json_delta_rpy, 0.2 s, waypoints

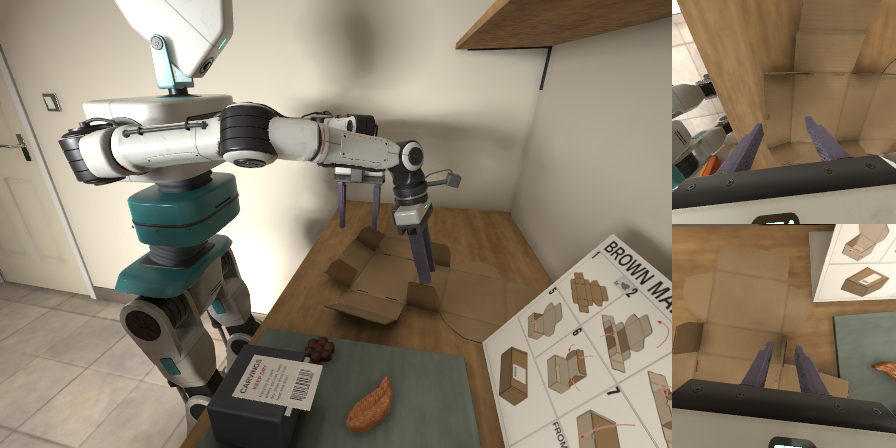R 667 -112 102, 26 -7 -96, -26 -97 0, 40. L 494 67 125, 0 -17 -99, 100 -10 2, 78. Base. Camera 581 -743 493, -17 90 -41, 98 18 -1

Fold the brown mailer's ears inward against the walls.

{"right": {"position": {"x": 0.0, "y": 0.1, "z": -11.5}, "rotation": {"roll": 0.0, "pitch": -0.1, "yaw": 0.2}, "grip": 0.23}, "left": {"position": {"x": 0.2, "y": 0.4, "z": 0.0}}, "base": {"forward": -0.5, "left": 0.0, "turn_left": 0.0}}
